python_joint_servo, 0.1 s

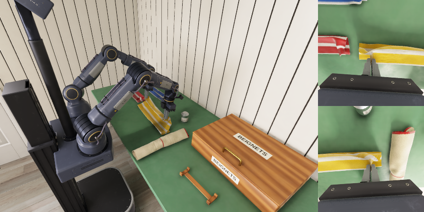R joints -11 52 -4 74 -15 68 21, 540 -134 101, -17 1 -99, -7 -100 0, 3. L joints -15 55 -19 69 -5 69 2, 559 178 101, -17 1 -99, -7 -100 0, 3. Torso joints 523. Base. Camera 14 -899 794, 44 71 -55, 85 -53 -1
right.servo_j([-0.193, 0.915, -0.075, 1.284, -0.265, 1.179, 0.367])
right.gripper.move(0.003)
left.servo_j([-0.257, 0.954, -0.334, 1.199, -0.086, 1.206, 0.034])
left.gripper.move(0.003)
torso.move(0.523)
base.move(0.000, 0.000, 0.000)

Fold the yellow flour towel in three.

right.servo_j([-0.192, 0.921, -0.079, 1.303, -0.273, 1.137, 0.373])
left.servo_j([-0.253, 0.960, -0.333, 1.220, -0.087, 1.160, 0.034])
